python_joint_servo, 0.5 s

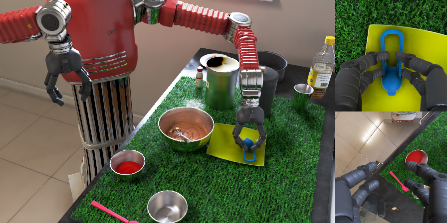R joints 112 37 -85 102 108 -102 -23, 469 -152 1135, 0 0 -100, 0 100 0, 46, tips 18 -31 147, 18 31 147, -18 31 147, -18 -31 147. L joints 71 63 -77 90 -104 61 -92, 601 402 866, 37 -11 -92, -48 -87 -9, 8, tips 18 14 144, 18 -11 143, -18 -22 146, -18 25 146. Torso joints 428. Camera 1340 -186 1690, -75 28 -60, 36 93 -1
right.servo_j([1.962, 0.654, -1.492, 1.781, 1.892, -1.784, -0.400])
right.gripper.move(0.046)
right.move_thumb(0.018, -0.031, 0.147)
right.move_index(0.018, 0.031, 0.147)
right.move_middle(-0.018, 0.031, 0.147)
right.move_ring(-0.018, -0.031, 0.147)
left.servo_j([1.243, 1.105, -1.347, 1.578, -1.824, 1.057, -1.600])
left.gripper.move(0.008)
left.move_thumb(0.018, 0.014, 0.144)
left.move_index(0.018, -0.011, 0.143)
left.move_middle(-0.018, -0.022, 0.146)
left.move_ring(-0.018, 0.025, 0.146)
torso.move(0.428)

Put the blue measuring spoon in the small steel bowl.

right.servo_j([1.961, 0.654, -1.493, 1.781, 1.891, -1.783, -0.400])
right.move_thumb(0.018, -0.031, 0.146)
left.servo_j([1.340, 1.129, -1.349, 1.616, -1.777, 1.143, -1.597])
left.gripper.move(0.026)
left.move_thumb(0.018, 0.021, 0.147)
left.move_index(0.018, -0.021, 0.147)
left.move_middle(-0.018, -0.020, 0.147)
left.move_ring(-0.018, 0.018, 0.147)
